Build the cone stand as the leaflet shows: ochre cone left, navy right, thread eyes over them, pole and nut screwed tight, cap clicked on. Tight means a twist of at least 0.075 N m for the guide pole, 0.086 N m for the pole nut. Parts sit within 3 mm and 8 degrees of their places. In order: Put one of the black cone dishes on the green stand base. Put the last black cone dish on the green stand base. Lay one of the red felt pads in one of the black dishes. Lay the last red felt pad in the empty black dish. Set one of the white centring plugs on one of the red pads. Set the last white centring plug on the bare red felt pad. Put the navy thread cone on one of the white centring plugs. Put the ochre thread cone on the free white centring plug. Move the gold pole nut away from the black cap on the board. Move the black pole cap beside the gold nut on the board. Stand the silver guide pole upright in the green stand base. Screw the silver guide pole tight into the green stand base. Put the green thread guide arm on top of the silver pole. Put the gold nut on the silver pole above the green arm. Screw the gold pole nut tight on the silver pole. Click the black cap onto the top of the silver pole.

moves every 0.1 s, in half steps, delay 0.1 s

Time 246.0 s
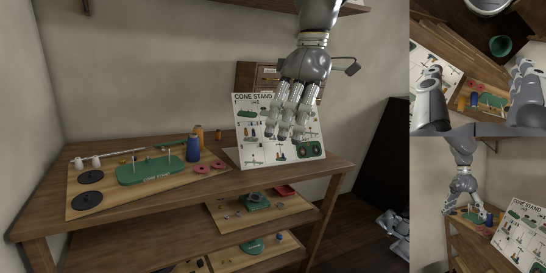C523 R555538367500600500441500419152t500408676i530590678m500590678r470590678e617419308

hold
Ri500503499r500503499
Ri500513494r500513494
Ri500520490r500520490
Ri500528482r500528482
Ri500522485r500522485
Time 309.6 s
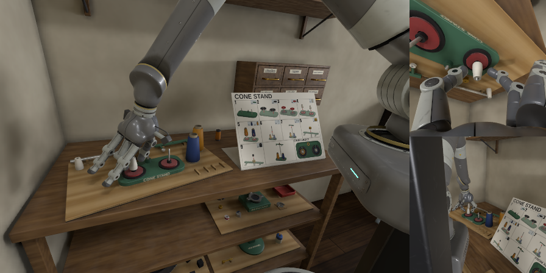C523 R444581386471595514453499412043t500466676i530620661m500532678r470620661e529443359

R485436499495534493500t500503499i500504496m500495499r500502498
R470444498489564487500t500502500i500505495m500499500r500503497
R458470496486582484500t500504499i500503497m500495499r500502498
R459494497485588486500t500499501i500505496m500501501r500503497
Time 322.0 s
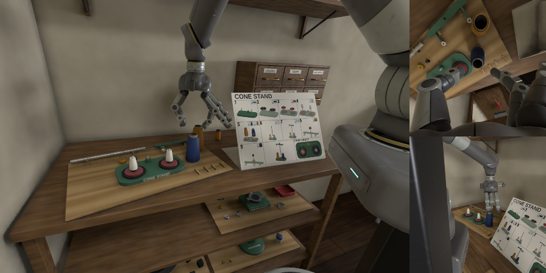C523 R490557417500600501599500487057t500459676i530625657m500539678r470623659e523445333

hold
hold
hold
hold
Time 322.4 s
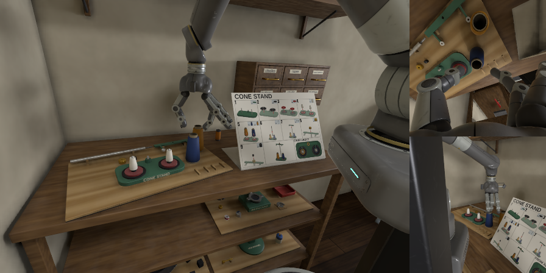C523 R491558417500600500599500487057t500459676i530625657m500539678r470623659e523446334

hold
R498520501
R498542501
R498548501
R500544500t500504500m500496500r500502498
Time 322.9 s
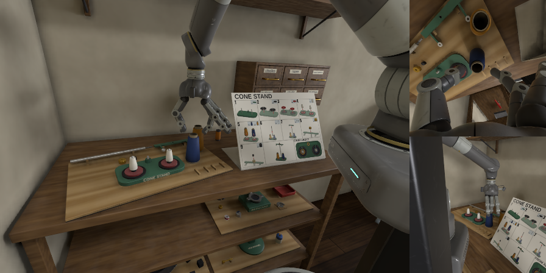C523 R490564417500600500599500487057t500459676i530625657m500539678r470623659e521448335

R502538499t500505500m500495500
R502534499m500495500
R500520500t500505500m500495500
Rt500505500m500495500
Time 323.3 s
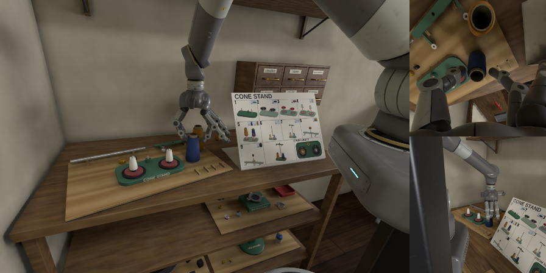C523 R491572417500600500599500487049t500463676i530625657m500535678r470622659e518452337

Rt500505500m500495500
Rt500505500m500495500
Rt500501500m500495500
Rt500504499i500498502m500493498r500502498
Rt500510497i500493506m500485495r500498502
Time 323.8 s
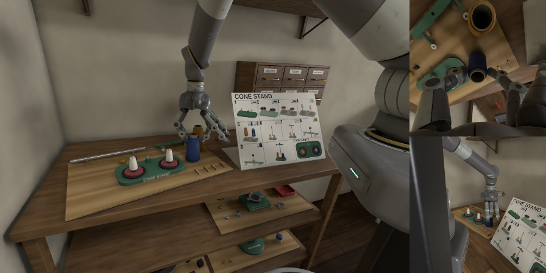C523 R490572417500600500599500487041t500466676i530625657m500530678r470622659e517452337

Rt500515496m500480493r500494505
Ri500492506r500492507
Rt500515496i500492506m500480494r500491506
Ri500492506r500493505
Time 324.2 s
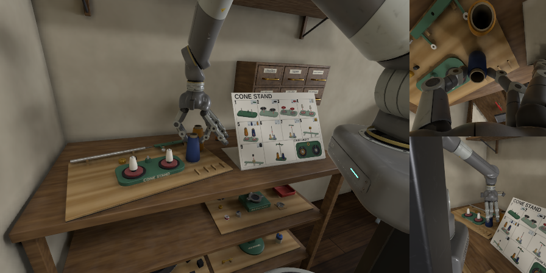C523 R490572417500600500599500487038t500467676i530618662m500529678r470616664e517452337

Ri500492505r500493504
Ri500492505r500492505
Ri500492505
R500496500i500492505r500493504
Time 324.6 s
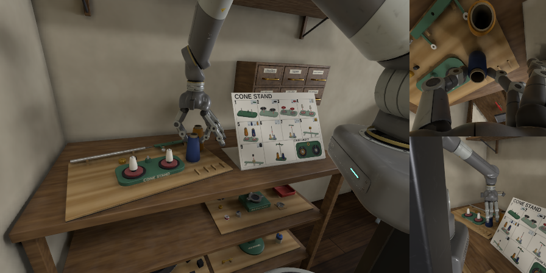C523 R490572417500600500599500487038t500468676i530608669m500529678r470607670e517452337

R499474498i500492505
R494448496
R482426485i500496502m500479493r500497501
R466416476
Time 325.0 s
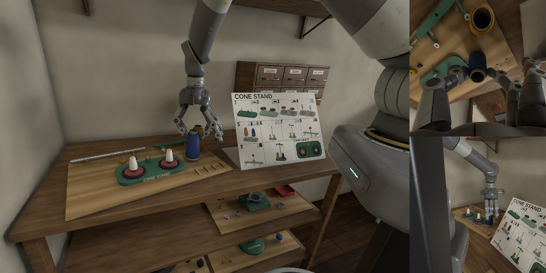C523 R490566417500600500599500487038t500468676i530600675m500529678r470600674e519449335

R447422463r500497501
R437438454i500499500r500496501
R437460454
R446478460i500498500r500498501
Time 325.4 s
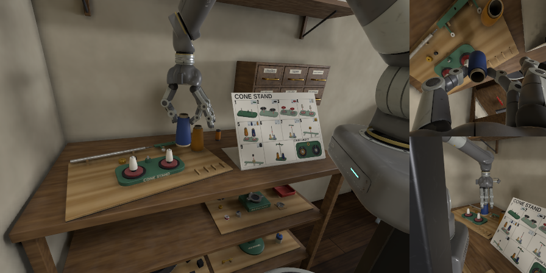C523 R480550409500600500599500487038t500468676i530597676m500529678r470597675e524445328

R460500472
R475514483
R489518493
R497516497
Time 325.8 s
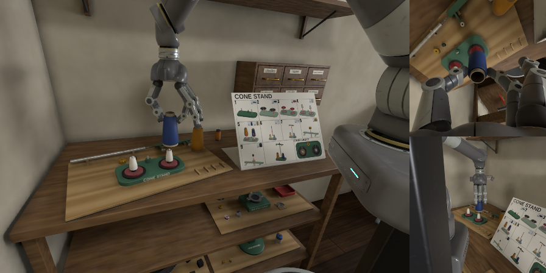C523 R471549403501600500599499487038t500468676i530595676m500529678r470595676e522447325

R499510498
R500506500
hold
hold
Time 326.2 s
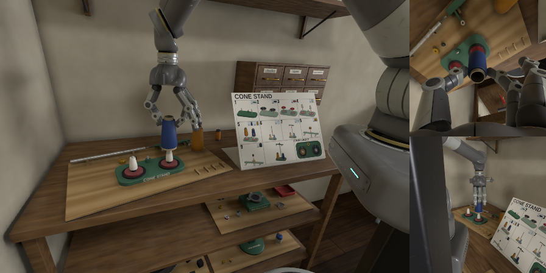C523 R470552402500600500599500487038t500468676i530595676m500529678r470595676e521448325

R500500500
hold
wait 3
R500514500
R500530500
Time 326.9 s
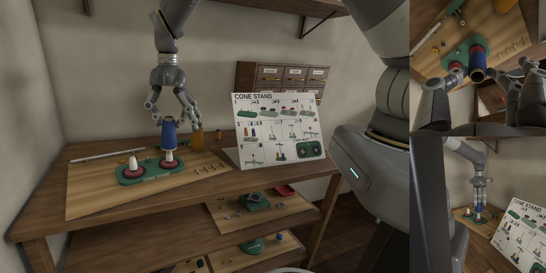C523 R470552402500600500599500487038t500468676i530595676m500529678r470595676e521448325

R500544500
R501550502
R501546502
R500536500t500510497m500484495
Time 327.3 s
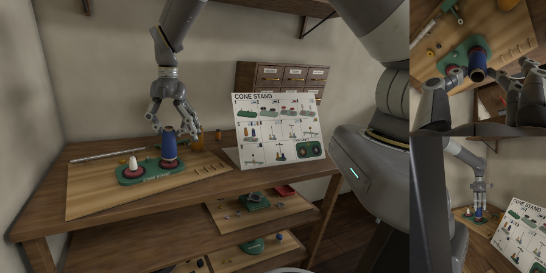C523 R470562403500600500599499487038t500468676i530595676m500529678r470595676e518452326

R500520500t500504499m500495499
R500508500t500499500m500501500
Rt500498500m500502500
Rt500496500m500503500
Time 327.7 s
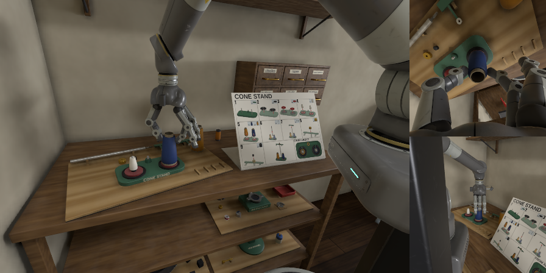C523 R470566403500600500599500487041t500467676i530595676m500531678r470595676e516455326

Rt500496500m500504500
Rt500489500i500514493m500510500r500515492
Rt500491500i500520489r500520489
Rt500494500i500517490r500520488
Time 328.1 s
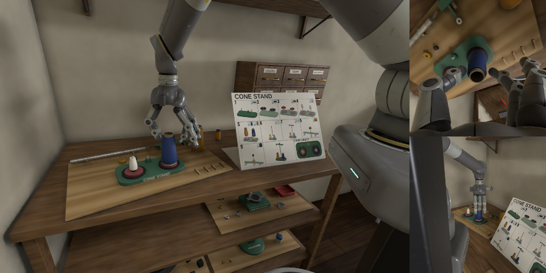C523 R470566403500600500599500487053t500460676i530601673m500537678r470601673e516455326

Ri500515489r500516489
Ri500512491r500511491
Rr500508493
Ri500506496
